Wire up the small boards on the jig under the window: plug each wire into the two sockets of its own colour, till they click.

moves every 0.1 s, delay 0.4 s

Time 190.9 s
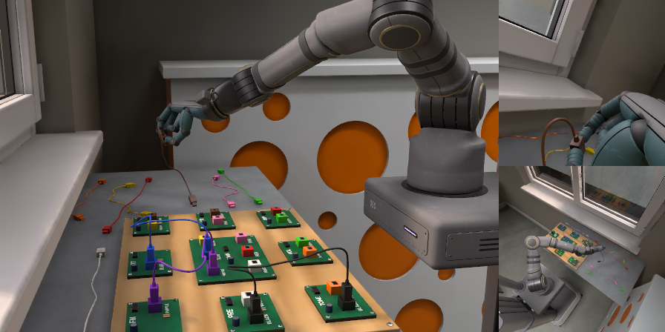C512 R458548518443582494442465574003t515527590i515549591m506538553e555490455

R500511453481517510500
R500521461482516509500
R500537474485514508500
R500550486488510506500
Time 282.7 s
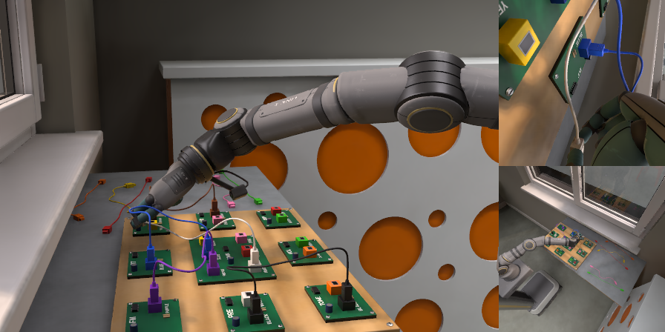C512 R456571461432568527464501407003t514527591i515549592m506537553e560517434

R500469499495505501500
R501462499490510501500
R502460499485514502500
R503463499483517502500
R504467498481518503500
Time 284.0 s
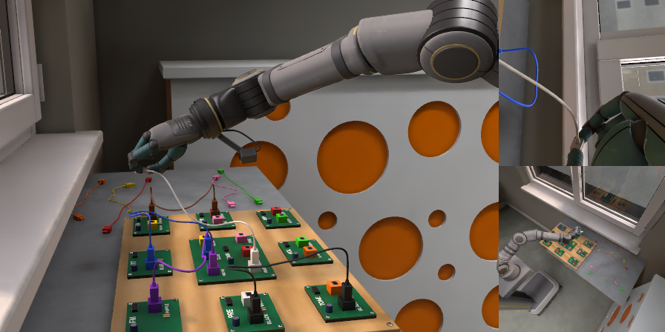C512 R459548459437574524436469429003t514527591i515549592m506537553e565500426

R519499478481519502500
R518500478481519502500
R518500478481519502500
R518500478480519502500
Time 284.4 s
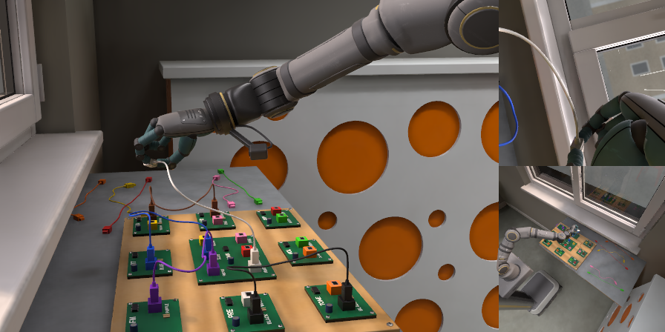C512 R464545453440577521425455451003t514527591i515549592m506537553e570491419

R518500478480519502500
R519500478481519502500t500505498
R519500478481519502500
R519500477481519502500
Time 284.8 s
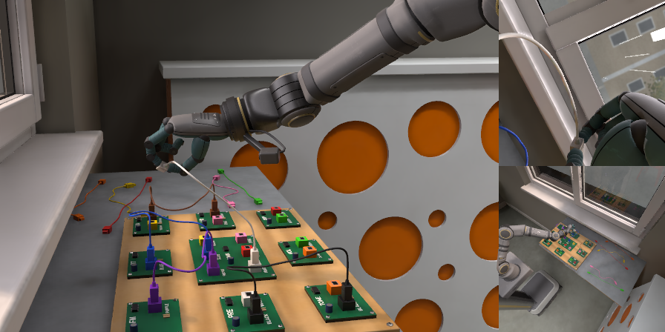C512 R469545446442580517419446476003t515527591i515548592m506537553e576485413

R518500478481519502500
R518500478481519502500
R518500478481519502500
R518500478481519503500
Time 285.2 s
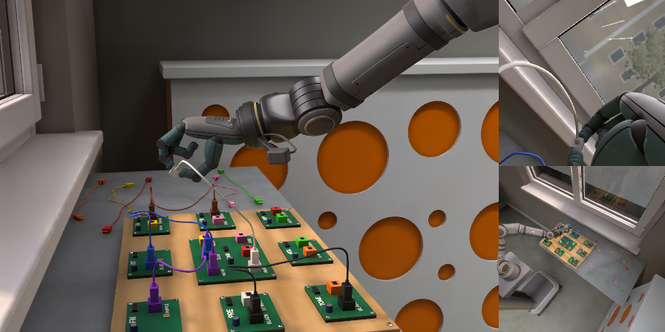C512 R475545440443581512419442504003t514527591i515548592m506537553e582481407

R518500478481519503500
R518500479481519503500
R518500479480519502500
R519501478480519502500
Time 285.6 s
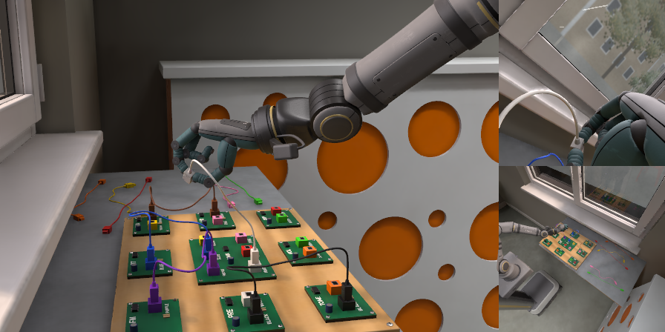C512 R480545433443582507423444531003t514527591i515548592m506537553e588480399

R518501478480519502500
R518503478481519502500
R518504478481519503500
R517506478481519503500
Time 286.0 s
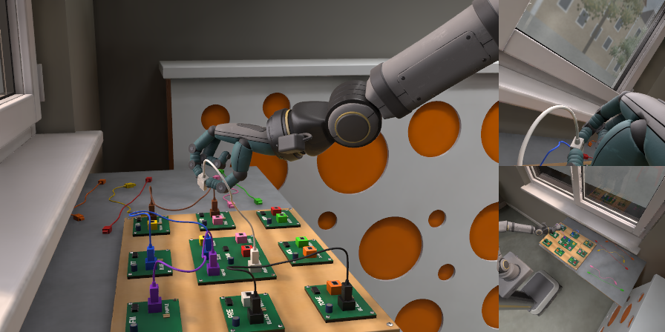C512 R486545426442581502433451556003t514527591i515548592m506537553e595482389

R517509478481519503500
R516512480481519503500e520545473
R515515482481519502500e517539480
R514519484481519502500e513536485
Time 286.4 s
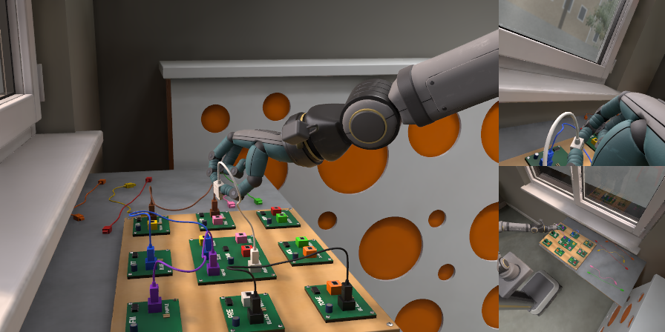C512 R491546419440580497447463577003t514527591i515548592m506537553e602491376

R513523485481519502500e509533489
R511532486483517502500e507531491
R510539488485514502500e506529493
R508542492490510501500e503527495
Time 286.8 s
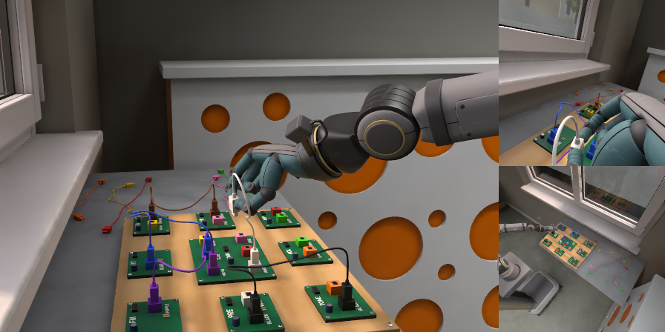C512 R496550413437577494465479591003t514527591i515548592m506537553e609505367

R505540495e500523497
R503533498
R501525500
R500515501
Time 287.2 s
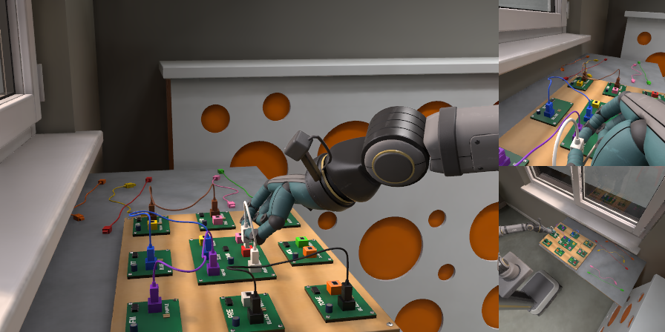C512 R500559408433574491482495598003t514527591i515548592m506537553e611515364

R500508501
hold
hold
hold
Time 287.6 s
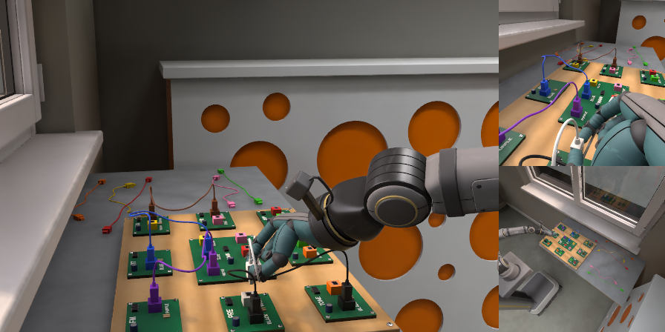C512 R501569407433574491485498599003t514527591i515548592m506537553e612521363

hold
R499500500501499501500
R498501500501498501500
R497502500502497502500
R497503500503497502500
R498503500
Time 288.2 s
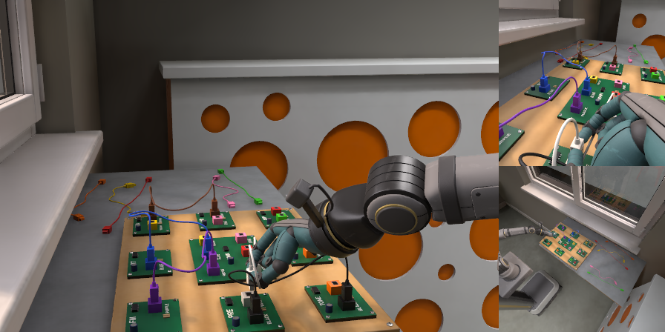C512 R501570407433574491485498599003t514527591i515548592m506537553e611522363

R499503500
R500503500
R500503501
hold
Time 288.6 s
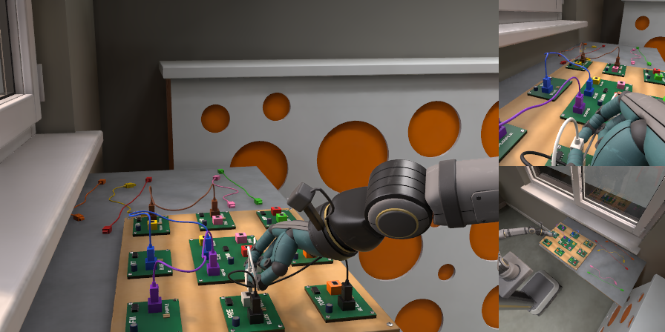C512 R500571407432573491483496598003t514527591i515548592m506537553e611522363

hold
R499501501
Rt500506497i501493497
Rt501507497i502492496
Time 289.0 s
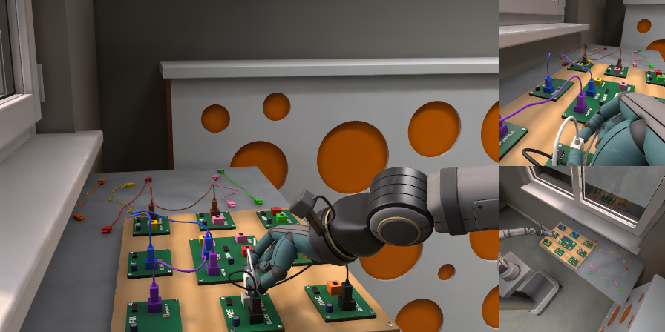C512 R500572407432572492482494598003t514527591i515548592m506537553e612524363

Rt501508496
Rt501511495i502489494
Rt502518490i502484489
R499501501500499500500t502519489i502483487
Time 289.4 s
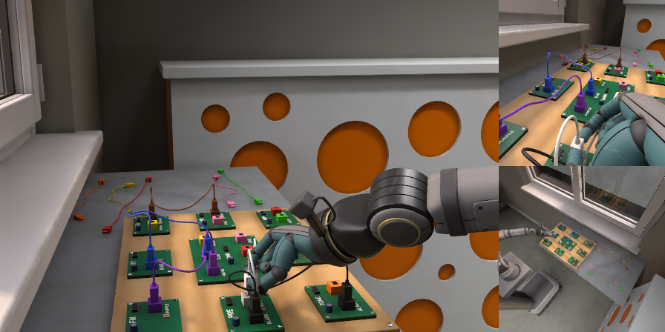C512 R500572407432572492482494598003t515527591i515548592m506537553e612524363

R499502501501498500500t503521488i503481486
R499504501502497500500
R499505501504496500500t503521487
R500506501505495500500
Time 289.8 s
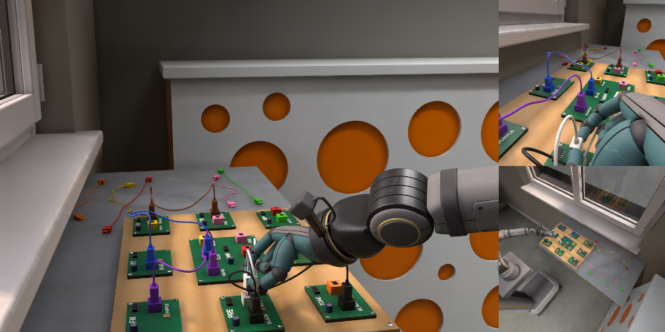C512 R500572407432573492482494598003t515527590i517548592m506537553e612524363

R499507501505495500500
R499508501504496500500
R499509501
R499510501
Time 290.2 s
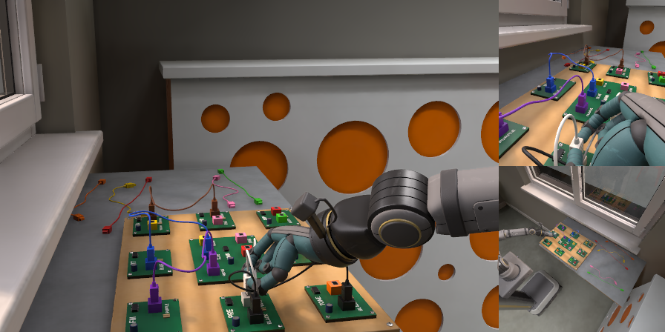C512 R500572407432572491479493598003t515527591i516548592m506537553e612523363

R499510501
R498508501
R499508501
R499510501
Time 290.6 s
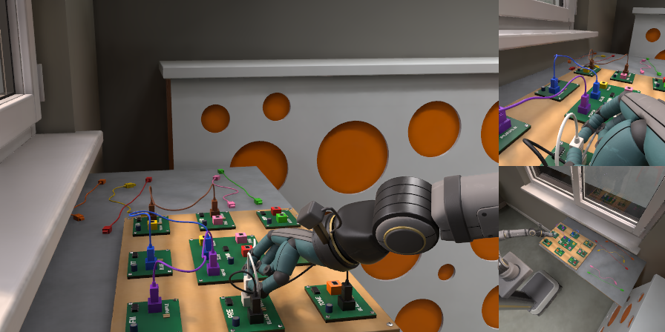C512 R500573407432572491475488596003t516527591i516548592m506537553e612524363

R499511501
R498512501
hold
hold
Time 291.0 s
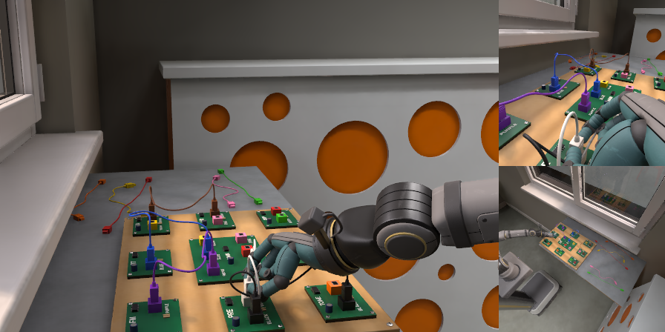C512 R500574407431572491475488596003t517527591i515548592m506537553e612524363

hold
R499505500500500499500t500519490i504482488
R500499499500500500500t499511495i502491494m500499504
R500498499t497501499i500501498m500500505
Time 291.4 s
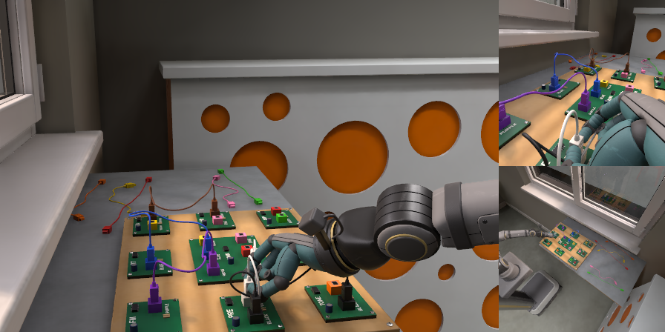C512 R500574407431572491475488596003t518527590i515548592m506537553e612524363

Rt497497501i499505500m500498507
Rt496497501i498505500m499500506
R500498501t498496501i499504500m499500505
R503495501t498497501i499503500
R506490502t499497500m500501502
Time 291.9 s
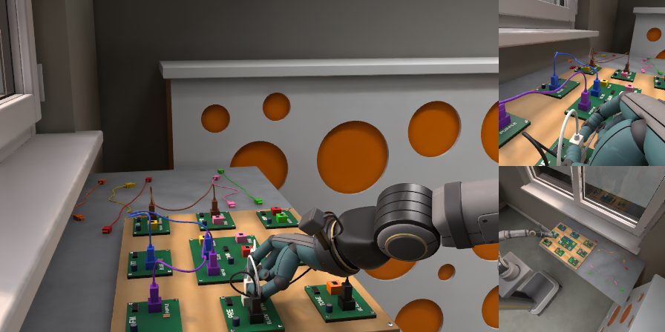C512 R500574407431572491475488596003t517528590i516549592m506537556e612524363

R511484502
R514479503t500498500m500501501
R514477503t501501499i500498499m500500499
R512479503t501506498i501495498m500500497
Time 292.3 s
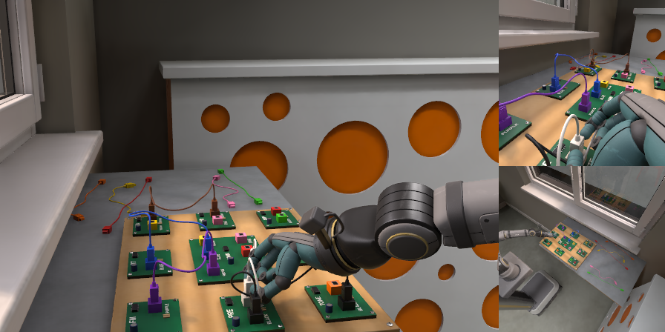C512 R500574407431572491475488596007t514526590i515554591m505536562e613524363

R508485502t502509497i502491497
Rt501500501i500500501m500500501
hold
Ri499505502
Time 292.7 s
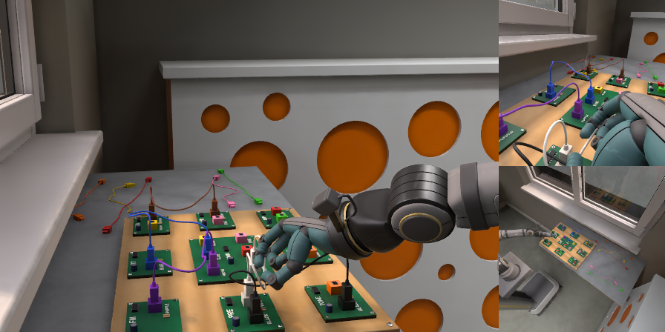C512 R504568407431572491475488596010t514524590i514556592m505537563e617520362

R500500501i499503501m500500501
hold
hold
R500492501t499497500i499503500
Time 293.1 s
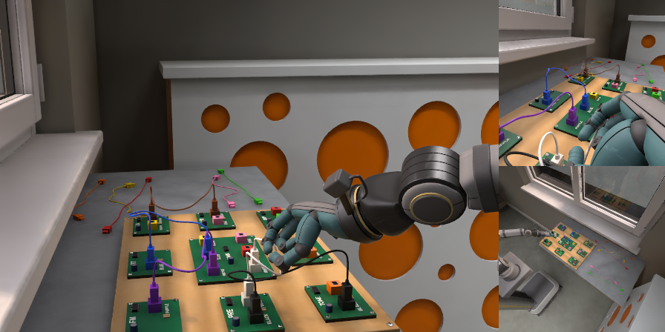C512 R506564407431572491475488596004t515527590i515552591m505537562e619517362

R500483501i499504500
R500469501t499497500i499504499
R499460501i500501499
R499458500t500499500i500499500m500500499
R499461500i500498500
